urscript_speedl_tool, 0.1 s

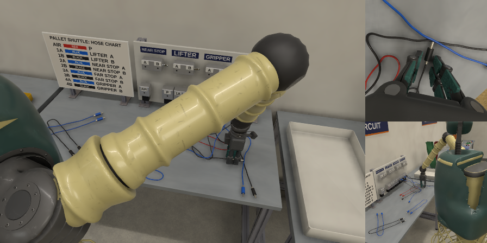R 246 866 775, 0 100 1, -9 1 -100, 28. Base. Camera 1665, 2 65 76, 100 -3 0

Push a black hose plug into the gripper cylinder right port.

speedl(in_tool([0.003, 0.000, 0.003, 0.00, 0.00, 0.00]), a=5)
rq_move(255)
set_base([0.000, 0.000, 0.00])
